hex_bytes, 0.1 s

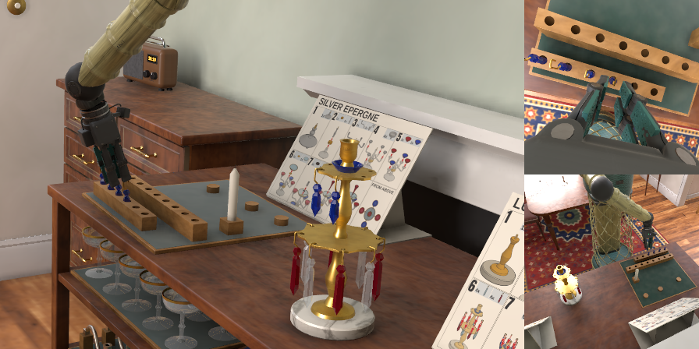R -298 549 1935, 29 94 18, 52 0 -86, 22. Base. Camera 657, 2 26 96, 100 -7 0

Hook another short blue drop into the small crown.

800800800800800800CDB800800800
